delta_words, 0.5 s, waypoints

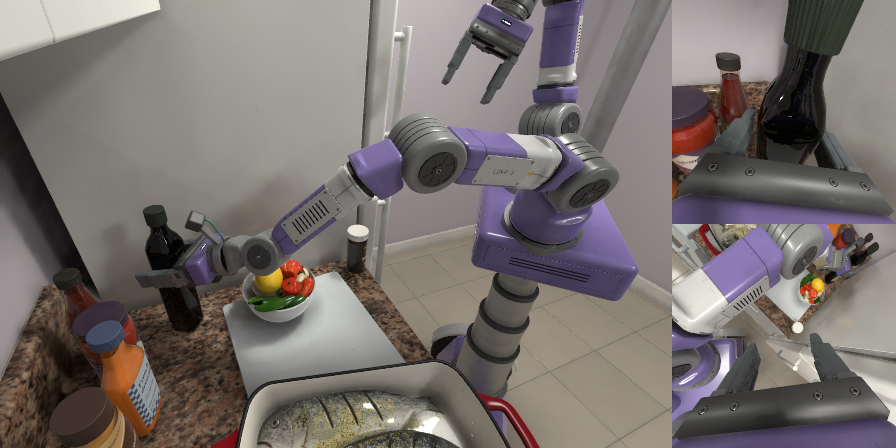R 244 114 653, -42 87 -26, -91 -37 21, 71. L -321 408 490, -95 26 15, 15 -1 99, 78. Camera 567, 1 54 84, 100 -2 0

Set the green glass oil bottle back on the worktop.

R down 1 near 1 tipaway 0 L right 70 up 20 near 10 tipnear 1
